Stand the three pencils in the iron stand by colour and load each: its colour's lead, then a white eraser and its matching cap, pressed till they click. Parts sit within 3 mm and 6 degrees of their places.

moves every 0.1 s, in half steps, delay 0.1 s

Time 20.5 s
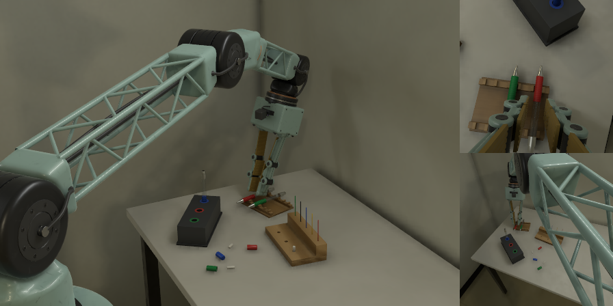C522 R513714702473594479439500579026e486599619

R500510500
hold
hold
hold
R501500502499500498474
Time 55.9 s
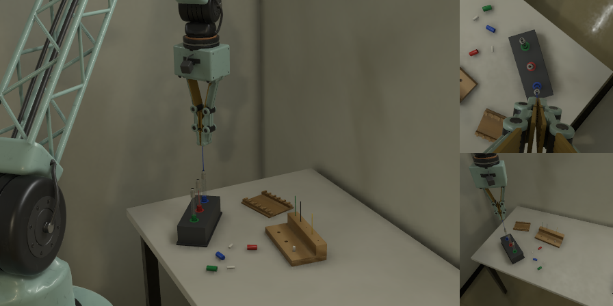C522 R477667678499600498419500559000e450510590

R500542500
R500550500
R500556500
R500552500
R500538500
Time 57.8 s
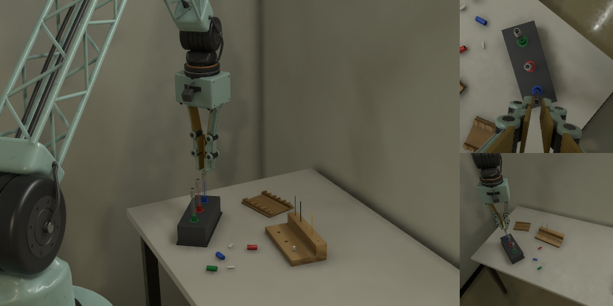C522 R477684678499600499419500559014e452518597

R506478498
R536472487
R571480475
R597490465500500500500
R605500462
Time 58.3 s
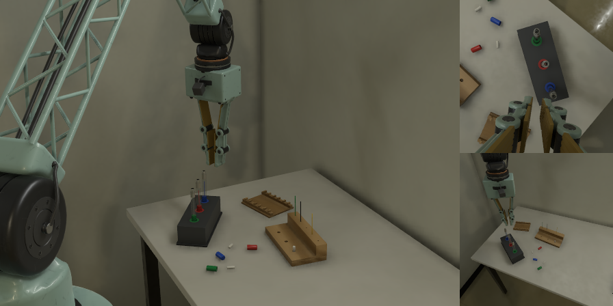C522 R487679675499600499419500559014e455516594

R605508462
R607514462
R606516463500500497500
R606520463
R603524463
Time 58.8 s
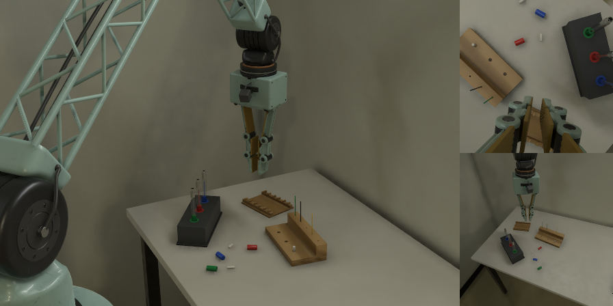C522 R514681665498600499419499558014e472518588

R599528464
R583528470502500496500
R559528480
R530526489
R509526495
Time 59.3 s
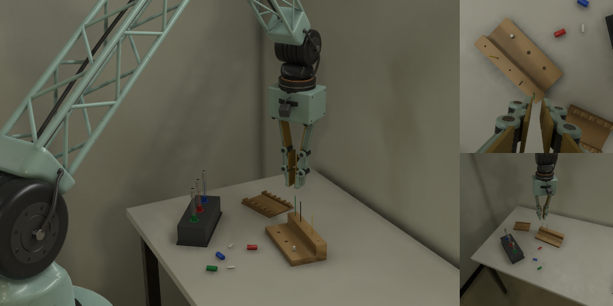C522 R535688658499600500419499558014e487524585

R499516498
hold
R498500501
hold
hold
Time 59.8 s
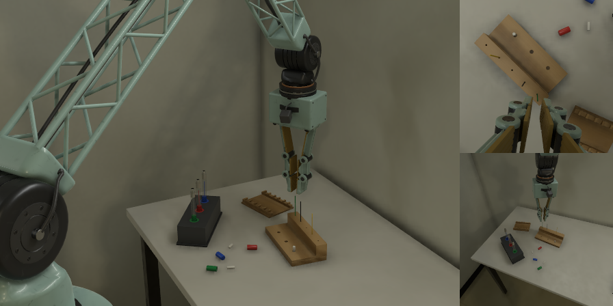C522 R536691657500600500419500558014e488526586

hold
R501512502
R500524503
R500530503
R500522500
R500514500
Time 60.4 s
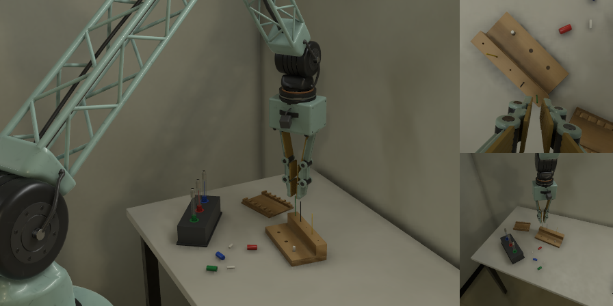C522 R536695658500600500419500558014e488528587

R500508500
hold
R500500500500500500486
hold
hold
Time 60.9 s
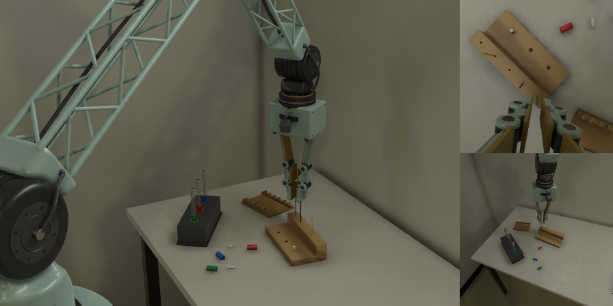C522 R536697658500600500419500558012e489529588

hold
hold
hold
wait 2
R500484500
R500464500
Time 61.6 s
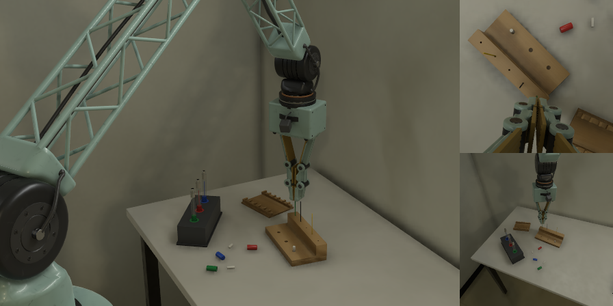C522 R536697658500600500419500558000e489529588

R500438500
R494426500
R463430495498498501500
R430442493498494501500
R407452491497494500500
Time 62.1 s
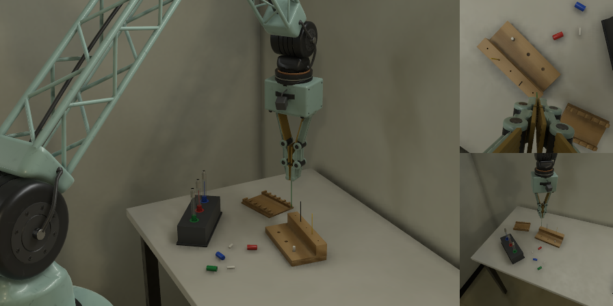C522 R531681657500600501418500558000e484520583

R404452491497494500500
R404454491
R403458489498496504500
R404460488498496504500
R403460489498494504500
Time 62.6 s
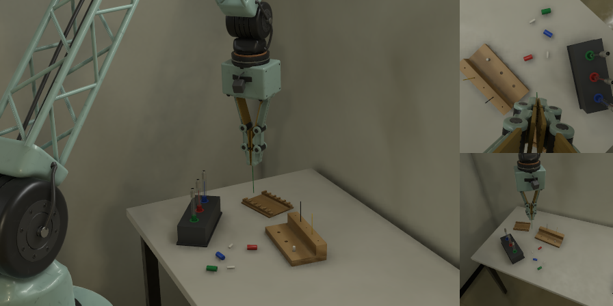C522 R506670654502600501416501554000e467505578

R401460491
R401464491497496503500
R400470489497494503500
R406478490498494504500
R423492491498494504500
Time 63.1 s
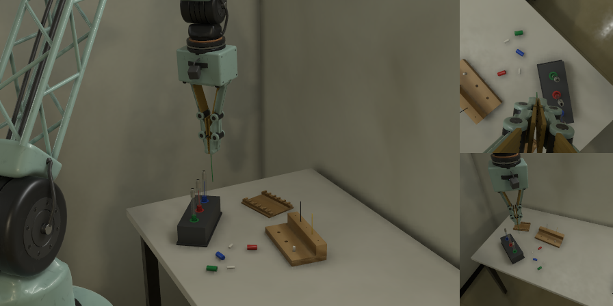C522 R481660652502600500413501550000e451494573

R445504495
R470518497498496504500
R492522499
R500516500
hold
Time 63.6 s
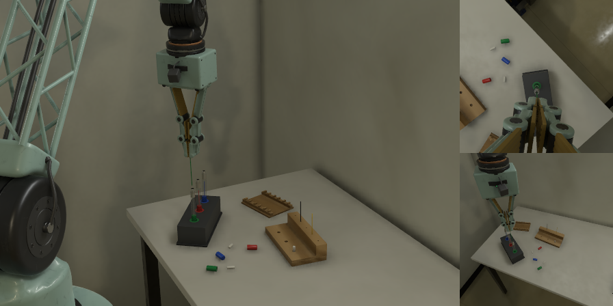C522 R471663651500600500412500547000e445492573

R500498500
hold
hold
R503504503
R502510506497500500500
R502518506
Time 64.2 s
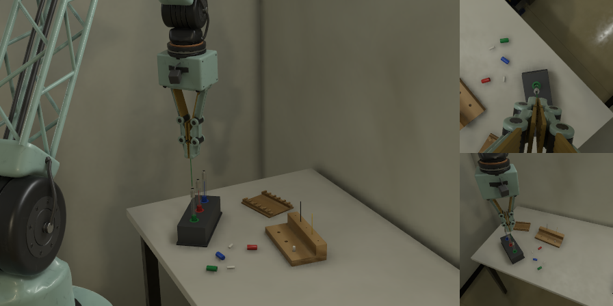C522 R471663651500600500412500547000e446493574

R501524502
R502528499
R500534500
R500542500
R500550500
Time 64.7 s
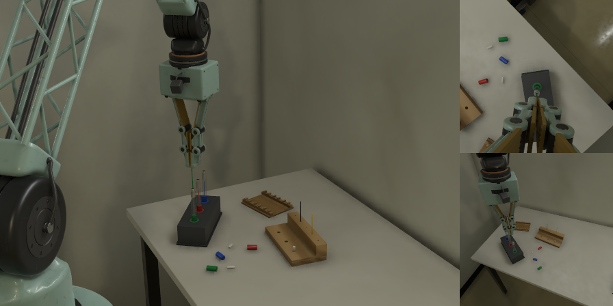C522 R471671651500600498412501547000e447497578

R500554500
R500552500
R500540500
R499524498
R499508498
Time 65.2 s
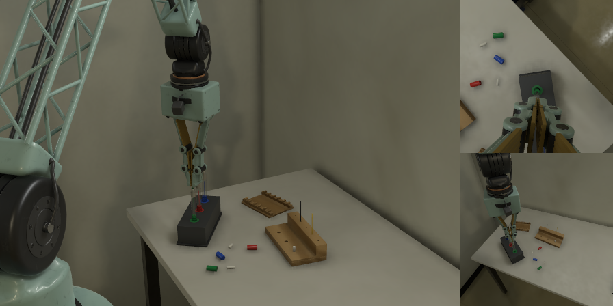C522 R471683651500600498412501547000e449504585

hold
hold
hold
R501500502498500501510
R501500502498500501508
hold
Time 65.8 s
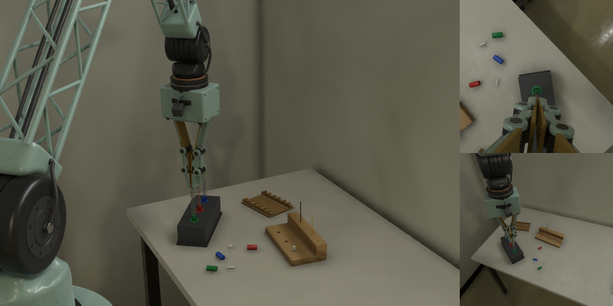C522 R471683651499600498412500547003e449504585

hold
hold
hold
hold
hold
R499488498
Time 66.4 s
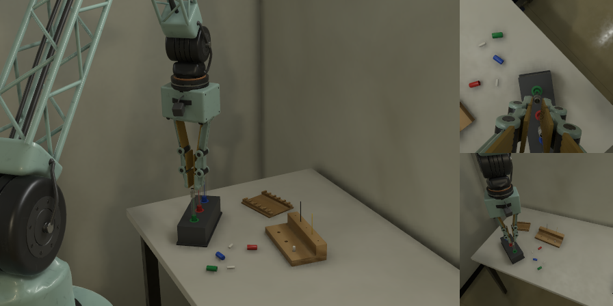C522 R471683651499600498412500547014e450505585

R502478499
R507470496491500505500
R517472495479500510503
R527486492471498515500
R533502487468498518500
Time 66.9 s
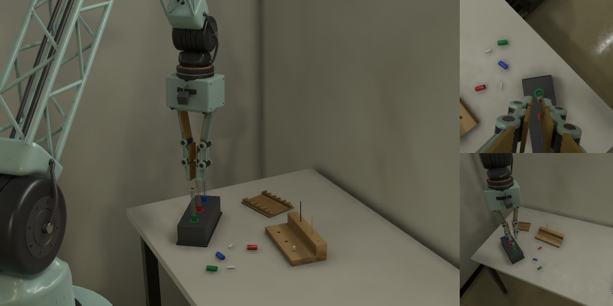C522 R474677651495599490412501547014e451504585

R538526480468498518500
R543542479466498516500
R541558477466498516500
R543570479466498516500
R541576477466498516500
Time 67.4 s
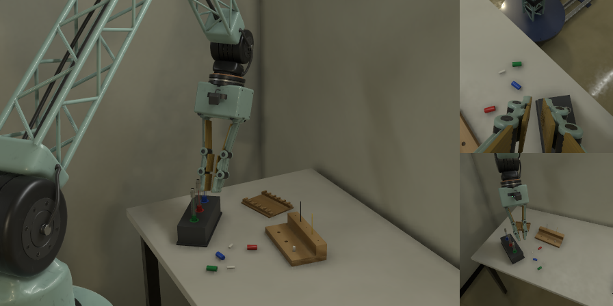C522 R483686646481591463411500545017e464524597

R538578480468498515500
R534576481471498515500
R528574483472498514500
R524568487474498512500
R516560491477498510500
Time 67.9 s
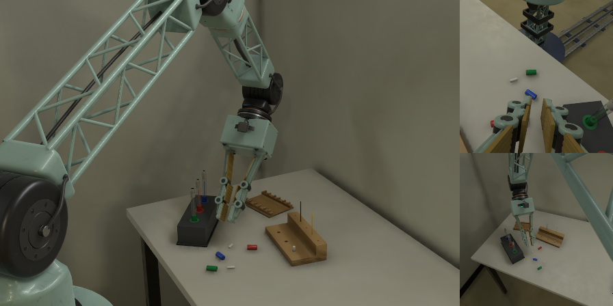C522 R492704641470574440410500544017e478559611

R510548494483498507500
R503538497
R499524498
hold
R500502500
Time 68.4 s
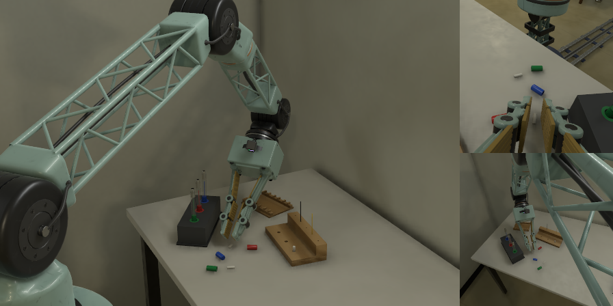C522 R494714640467566433410500544017e482580617

hold
hold
R501510502500502500500
R501518502
R501522502500502500500
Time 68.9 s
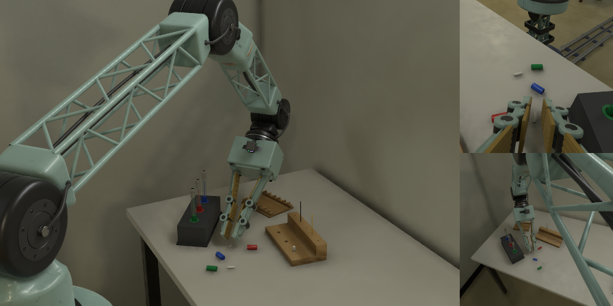C522 R494715640467567433410500544017e482580617

R500518500
R500512500
hold
hold
R500502500502500499492
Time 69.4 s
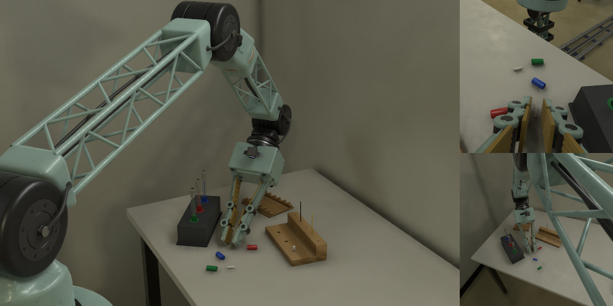C522 R494718640467567433410500545017e483584617

R500502500500500500492
R500502500500500500492
R500502500500500500489
hold
hold
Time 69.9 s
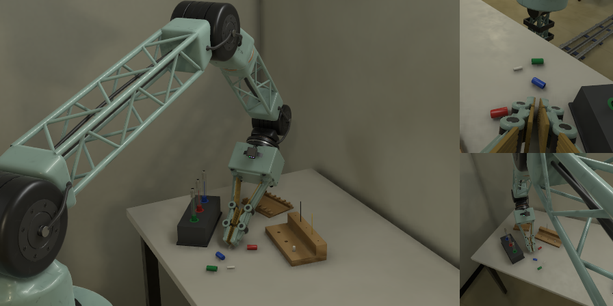C522 R494718640467567433410500545006e483584617

hold
hold
R500488500
R500476500502500499500
R497466500508494491500
R494464500515488484500
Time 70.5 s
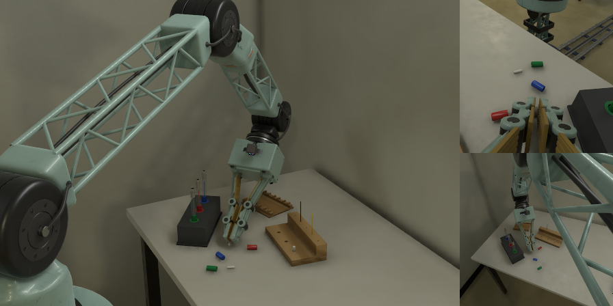C522 R494715640468568434410501544005e483581617

R490458501520482477500
R490456501524478476500
R486456502526478478500
R486458502524478479500
R486458502525478480500
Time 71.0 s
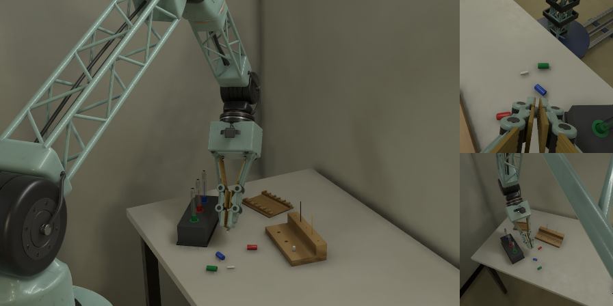C522 R491705640491583445405510530005e470553612

R486460502525478483500
R483460502528478486500
R481462503528478489500
R479462503529478491500
R480464504529478491500
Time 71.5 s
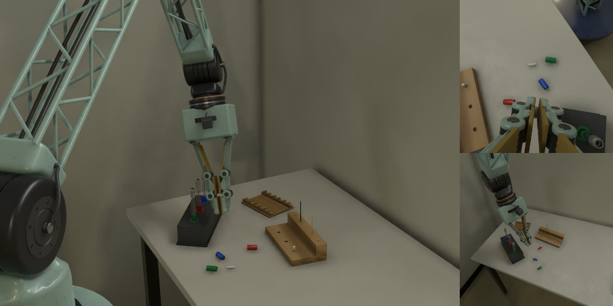C522 R487695641512594467403518514005e456525601

R479464503529478493500
R479466503530478498500
R479468503531480499500
R480470504531482502500
R479472503531482505500
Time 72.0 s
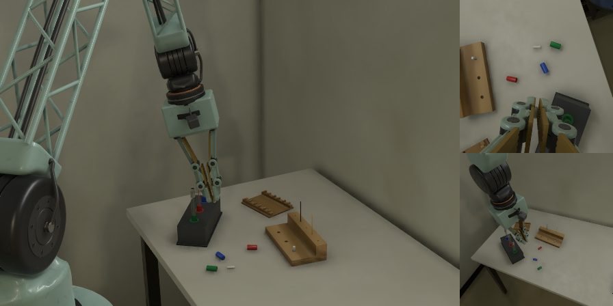C522 R482687642521598497402521501005e447505587

R480474504532482506500
R481478503535484509500
R479480503533484511500
R480484502533484514500
R480490502535486512500
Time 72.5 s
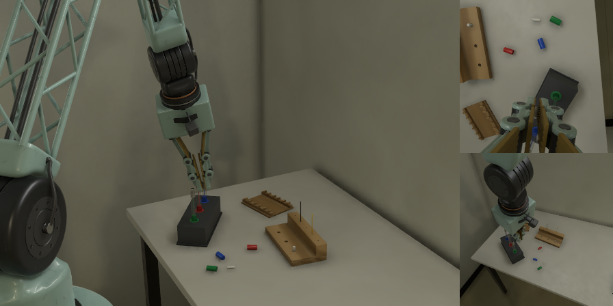C522 R476680643513595527402516491005e447493573

R483498499535490512500
R486502502535490512500
R487504501533490516500
R490506501534492521500
R494510500530494522500
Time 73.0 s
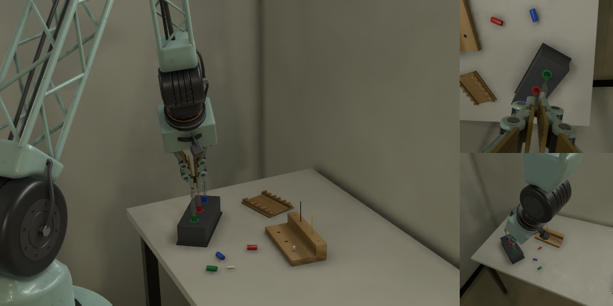C522 R472679643500584555401509486005e457493569

R500516500526496520500
R503522500515496514500
R506524500
R503518500
hold
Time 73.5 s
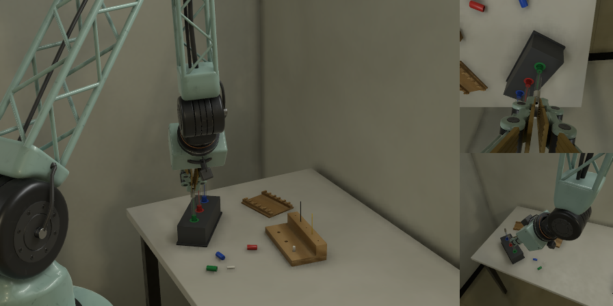C522 R471683643489574566401500483005e472502573

hold
hold
R501502502
R500502503
R500504503
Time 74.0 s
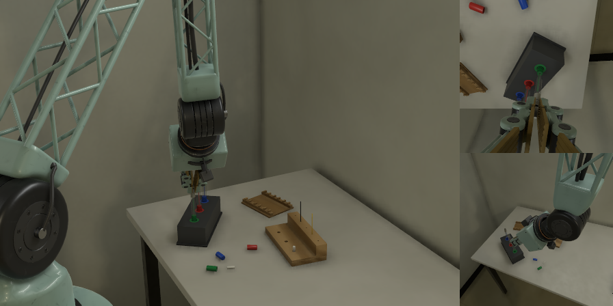C522 R471683643489574566401500484005e472503574

hold
R502506499
R500508500
R500508500
hold
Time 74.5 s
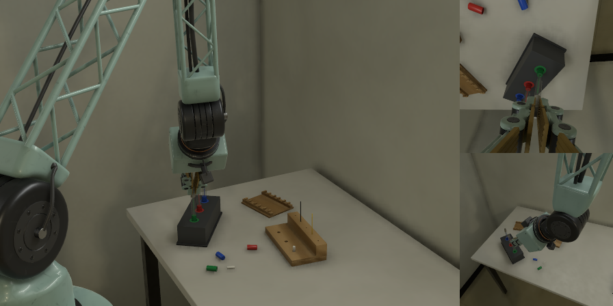C522 R471685644489574566401500484005e472504575

hold
hold
R500506500
R500510500
R501514502
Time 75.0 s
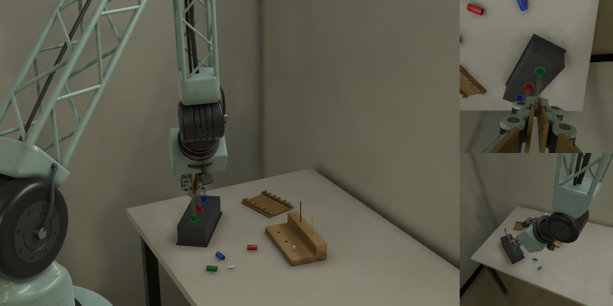C522 R471686643489575566401500484005e473505575

R500514500
hold
R499510498
R500500500
R498492501
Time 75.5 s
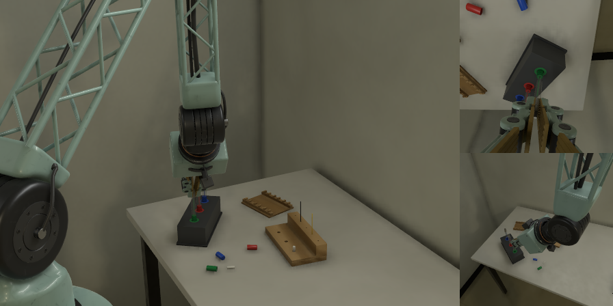C522 R471686644489573567401500484005e474507577

R498490501
hold
hold
hold
hold
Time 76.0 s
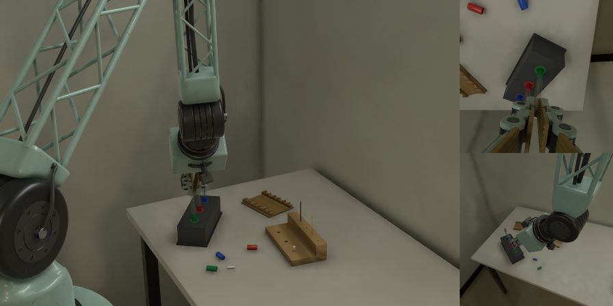C522 R471685644489575566401500484005e472505575

R500504500
R500508500500500500511
R500508500
hold
hold
hold
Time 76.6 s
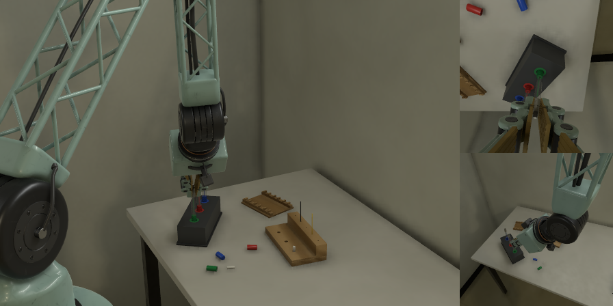C522 R471686644489574566401500484015e473506576

hold
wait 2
R502482490
R508468479500502500500
R538470467500506500500
R570490465500510500500
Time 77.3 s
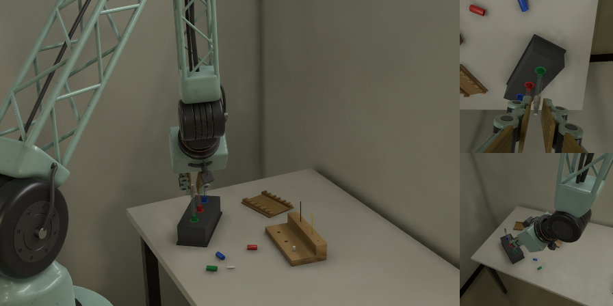C522 R472683642490574566401500484017e473503573

R592512465498512501500
R594524468497514500500
R594534471497514500500
R593536472497514500500
R593538472497514500500
